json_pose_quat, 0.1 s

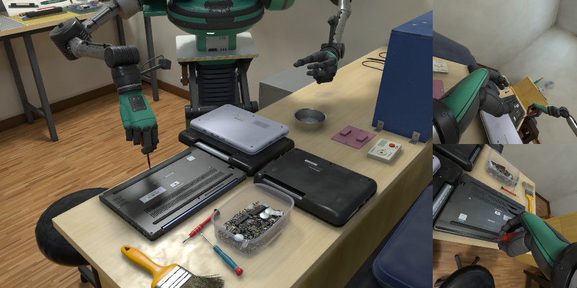R 532 -233 89, -13 -10 -99, 91 39 -16, 9, tips 15 32 124, 24 58 125, 6 56 125, -10 43 56, -22 42 51. L 363 211 207, 37 -93 -2, -93 -36 -3, 42, tips 15 -18 124, 23 -75 126, 6 -75 125, -10 -40 66, -21 -39 60. Base. Camera 1373 -137 584, -85 8 -51, 11 99 -2
{"right": {"position": [0.532, -0.233, 0.089], "rotation": [0.028, -0.549, -0.832, 0.077], "gripper": 0.009, "thumb": [0.015, 0.032, 0.124], "index": [0.024, 0.058, 0.125], "middle": [0.006, 0.056, 0.125], "ring": [-0.010, 0.043, 0.056], "little": [-0.022, 0.042, 0.051]}, "left": {"position": [0.363, 0.211, 0.207], "rotation": [0.385, 0.584, -0.412, 0.584], "gripper": 0.042, "thumb": [0.015, -0.018, 0.124], "index": [0.023, -0.075, 0.126], "middle": [0.006, -0.075, 0.125], "ring": [-0.010, -0.040, 0.066], "little": [-0.021, -0.039, 0.060]}, "base": [0.000, 0.000, 0.000]}

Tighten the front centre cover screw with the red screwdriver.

{"right": {"position": [0.532, -0.234, 0.086], "rotation": [0.031, -0.585, -0.807, 0.076], "gripper": 0.001, "thumb": [0.017, 0.049, 0.119], "index": [0.021, 0.048, 0.121], "middle": [0.006, 0.052, 0.123], "ring": [-0.010, 0.044, 0.056], "little": [-0.021, 0.042, 0.050]}, "left": {"thumb": [0.015, -0.018, 0.125], "ring": [-0.010, -0.041, 0.066]}}
